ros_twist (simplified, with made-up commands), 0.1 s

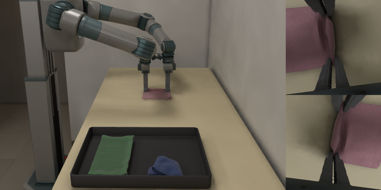R 481 58 15, 1 0 -100, 3 -100 0, 4. L 612 61 15, 0 0 -100, -3 100 0, 9. Base. Camera 518 -1888 653, -3 94 -33, 100 3 -1

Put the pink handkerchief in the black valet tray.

right_twist: {linear: {x: 0.002, y: 0.000, z: 0.016}, angular: {x: 0.00, y: 0.00, z: 0.00}}
right_gripper: {position: 0.006}
left_twist: {linear: {x: 0.001, y: 0.000, z: 0.010}, angular: {x: 0.00, y: 0.00, z: 0.00}}
left_gripper: {position: 0.006}
cmd_vel: {linear: {x: 0.000, y: 0.000}, angular: {z: 0.00}}
